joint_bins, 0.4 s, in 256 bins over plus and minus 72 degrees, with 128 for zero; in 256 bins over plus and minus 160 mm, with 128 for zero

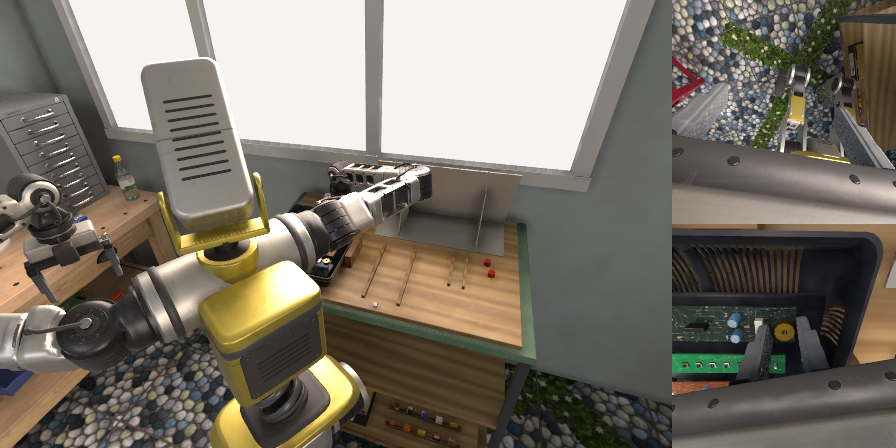R joints 41 86 -53 98 -95 79 55, 364 -485 54, 0 0 -100, -70 -72 0, 27. L joints 119 65 -86 130 -61 104 -110, 290 230 278, 0 0 -100, 0 -100 0, 110. Torso joints 362. Base. Camera -480 136 768, 68 -48 -56, -60 -80 -5

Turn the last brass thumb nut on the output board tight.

127 128 129 128 128 128 44 62 128 128 128 128 128 128 128 255 128 128 128 128
